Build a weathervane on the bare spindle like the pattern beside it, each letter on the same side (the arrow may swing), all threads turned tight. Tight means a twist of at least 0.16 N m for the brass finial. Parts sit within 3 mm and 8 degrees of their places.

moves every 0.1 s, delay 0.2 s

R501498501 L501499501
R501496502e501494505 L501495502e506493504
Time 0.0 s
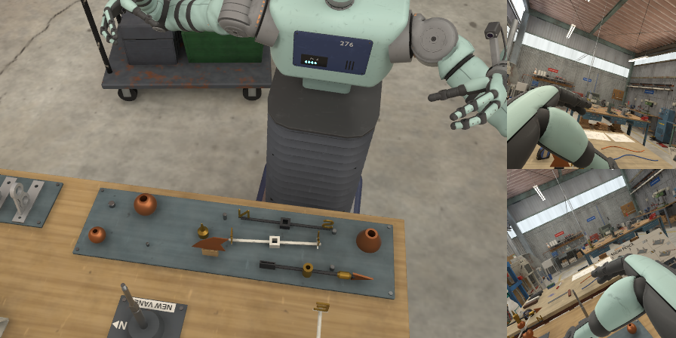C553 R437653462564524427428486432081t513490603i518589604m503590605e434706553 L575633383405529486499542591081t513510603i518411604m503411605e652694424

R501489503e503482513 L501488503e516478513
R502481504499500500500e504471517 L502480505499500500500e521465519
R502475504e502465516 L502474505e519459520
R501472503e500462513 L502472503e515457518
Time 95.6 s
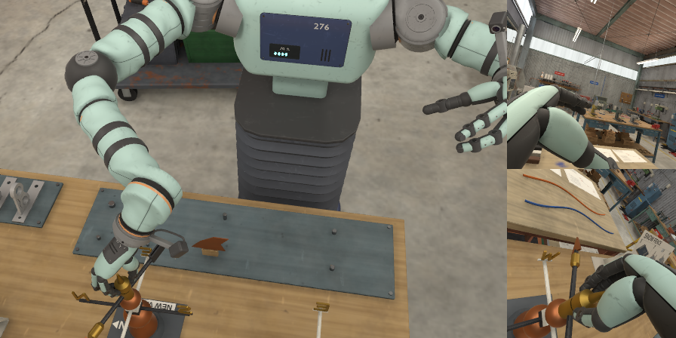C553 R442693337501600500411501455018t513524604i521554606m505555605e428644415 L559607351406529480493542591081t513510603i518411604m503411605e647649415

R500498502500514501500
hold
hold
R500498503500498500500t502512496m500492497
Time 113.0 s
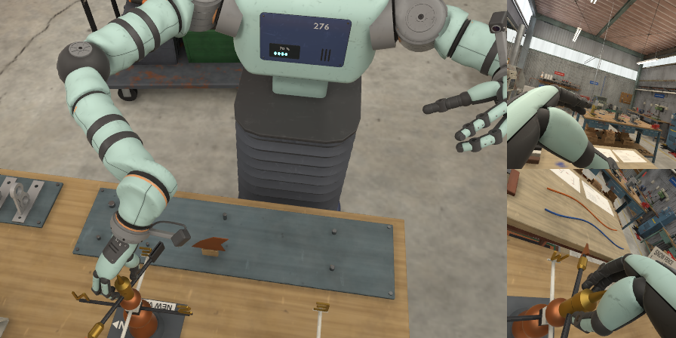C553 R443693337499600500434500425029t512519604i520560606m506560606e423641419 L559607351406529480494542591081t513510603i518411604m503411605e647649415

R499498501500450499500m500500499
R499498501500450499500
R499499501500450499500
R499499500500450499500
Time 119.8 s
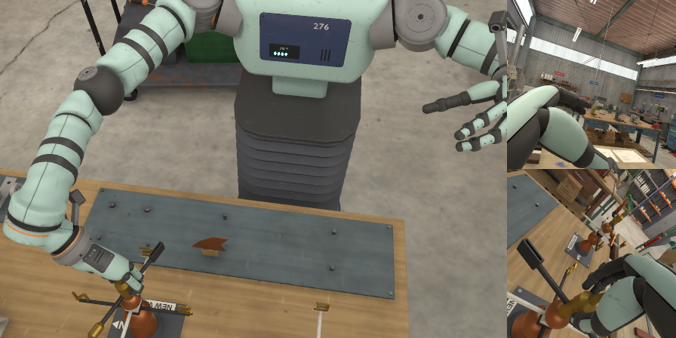C553 R442693338500600500592500462030t513518604i520561605m506561605e428653416 L559607351406529480494542591081t513510603i518411604m503411605e647649415

Ri500496500m500495500
Rt500503500i500496500m500495500
Rt500498500i500496500m500495500
Ri500496500m500499500
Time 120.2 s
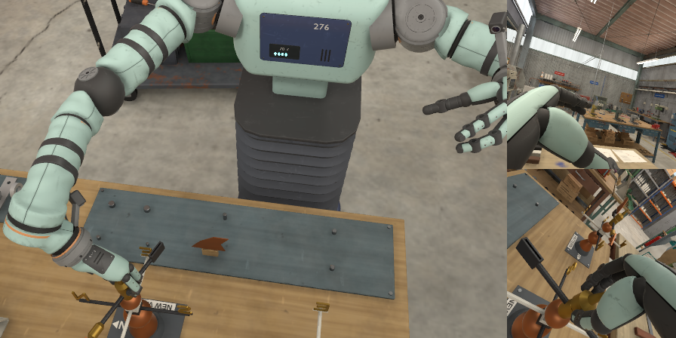C553 R442693337500600500592500462023t513521604i520557605m505556605e428653416 L559607351406529480494542591081t513510603i518411604m503411605e647649415

Rt500502500i499500500m500499499
Rt501509498i499497499m500496498
Rt501513497i499496498m500494497
Rt501509498m500495498
R500498502500508500500t501510498i499495499m500494498
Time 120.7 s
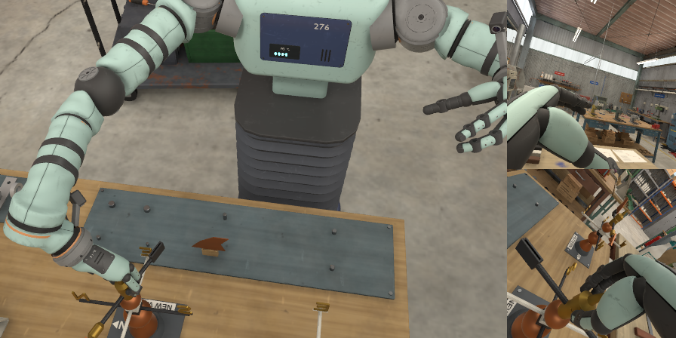C553 R443693337500600500592500462021t513521604i520555605m505555605e428653416 L559607351406529480493542591081t513510603i518411604m503411605e647649415

R500498502500529500500e470500522
R499498502500546500500
R499498503499551500500t501512497i499495498
R500499503499552500500t501513497i499494498m499494498
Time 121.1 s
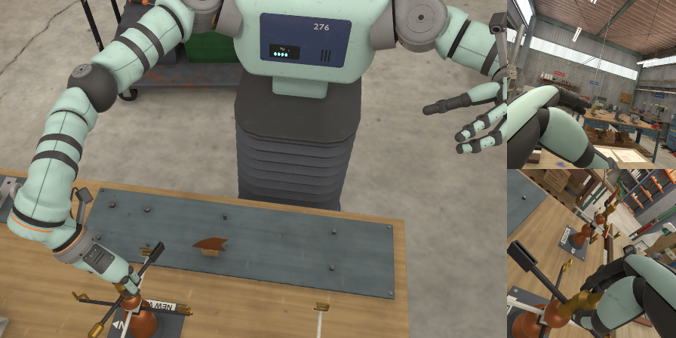C553 R442693337499600501583501444019t513522604i520554605m506553605e421653420 L559607351406529480494542591081t513510603i518411604m503411605e647649415

R501499502499552499500t502514496i499492498m499492497
R501499502499552499500i499492498
R501499502500553500500
R500499501500553500500
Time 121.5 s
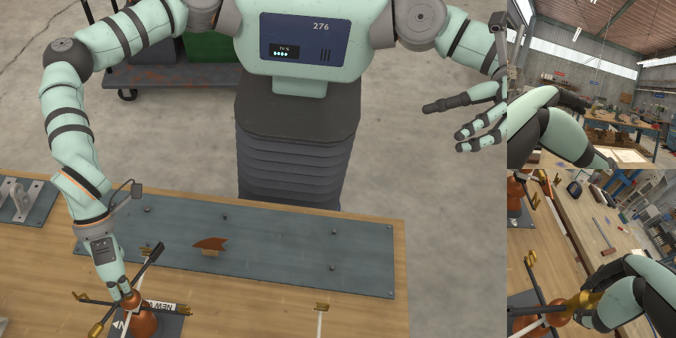C553 R442693337500600501520501402018t511524604i520555605m505554605e412645429 L559607351406529480494542591081t513510603i518411604m503411605e647649415

R500499502500553501500
R500498502500553501500e533490473
R501498501500553501500
R500498501500553501500
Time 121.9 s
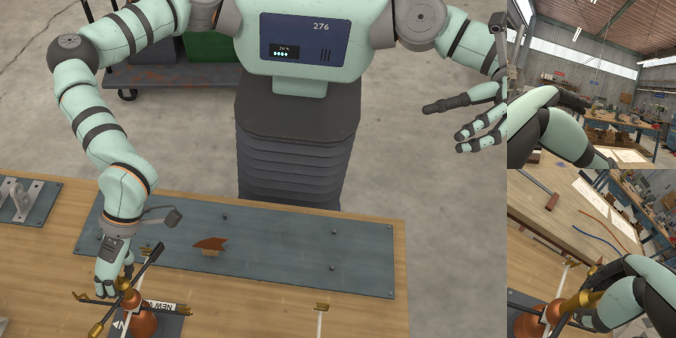C553 R442694337501600500443501418018t512524604i520555605m505554605e419640423 L559607351406529480494542591081t513510603i518411604m503411605e647649415

R500499502500553501500
R500498502501544501500
R501498502501524501500
R500498502
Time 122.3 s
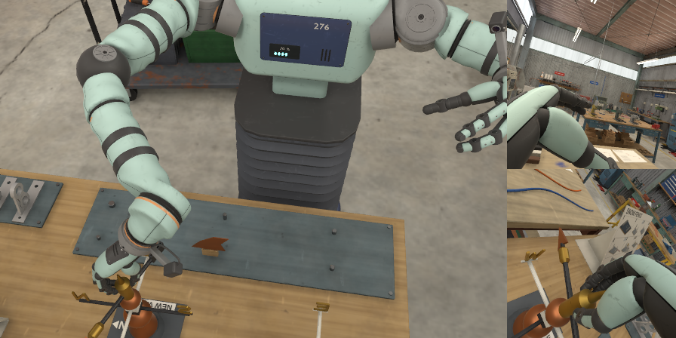C553 R442694337501600499401501483018t513524604i520555605m505553605e437638411 L559607351406529480493542591081t513510603i518411604m503411605e647649415

hold
Rt502511497m500493498
Rt501508498i499494498m500495498
Rt501507498i499495498m500496498
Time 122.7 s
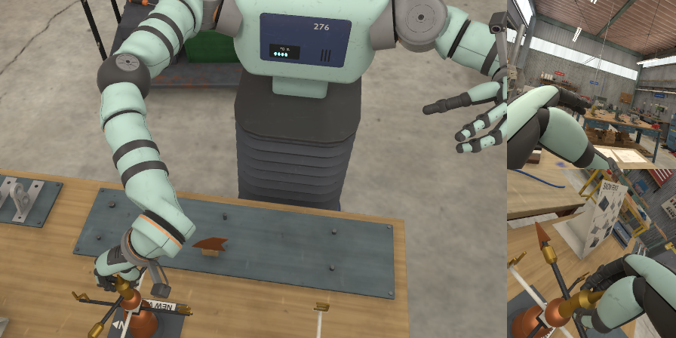C553 R442693337500600500400500504018t513524604i520555605m505554605e444638408 L559607351406529480494542591081t513510603i518411604m503411605e647649415

R500498502500499500500t500503499i500498499m500498499
R500498502500497500500t500501500i500500501m500500499
R500498502500494500500t500499500i500501500m500501500
R500498502499490500500t500498500i500501500m500502500
R500499502500476500500t500498500i500502500m500502500
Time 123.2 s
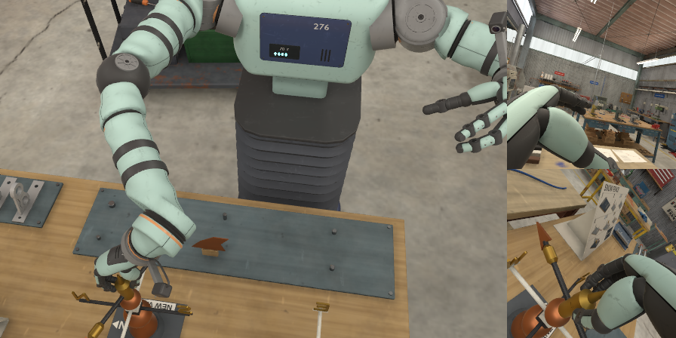C553 R442693337500600500400500502020t513523604i521556605m505554605e443638408 L559607351406529480494542591081t513510603i518411604m503411605e647649415

R499499501500460500500t500496500i500503500m500504500
R499499501500452499500t500497500i499503500
R499498502500450499500t500498500e461503526
R499498502500450499500i500501500m500502500
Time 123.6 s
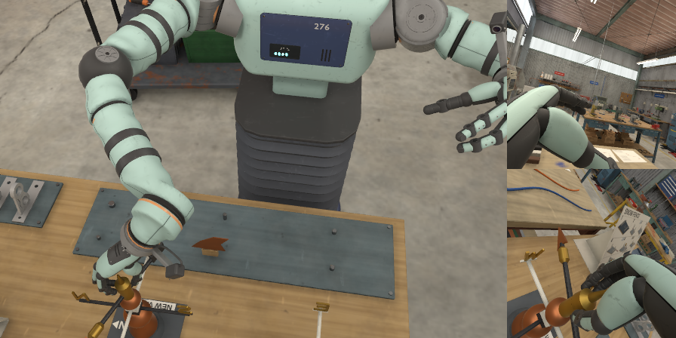C553 R443694337499600500406499466025t513521604i521558606m505558605e433638413 L559607351406529480494542591081t513510603i518411604m503411605e647649415

R499499501500450499500
R499499501500450499500t500499500m501501500
R499499501500451499500
R499499501500451499500
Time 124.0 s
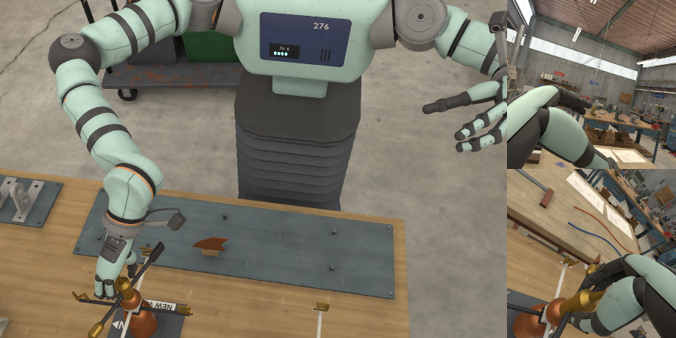C553 R443693337500600501456500410029t512519604i520561606m505560605e417640424 L559607351406529480494542591081t513510603i518411604m503411605e647649415

R499499501500450499500
R499499500500450499500
R499499500500450499500
R500499501499450499500
